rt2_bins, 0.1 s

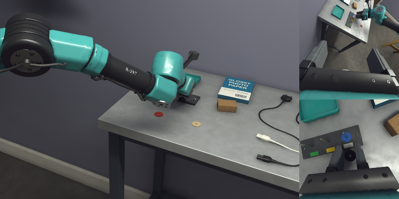R 878 18 45, 40 55 -73, 81 -58 0, 27. L 507 351 321, 72 -46 -52, -34 -89 31, 94. Camera 658 -1006 608, 9 86 -49, 100 -8 4

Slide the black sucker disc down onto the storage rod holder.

0 126 135 138 128 128 129 192 128 128 128 128 128 128 0
